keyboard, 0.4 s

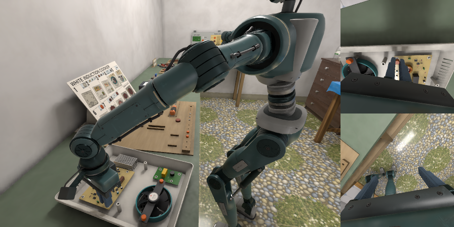R 359 293 1187, 0 100 0, 66 0 75, 110. L -188 447 318, 0 100 0, -83 0 56, 11. Base. Camera 1275, 0 47 88, 100 1 0

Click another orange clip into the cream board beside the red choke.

L> d1 f7 x5
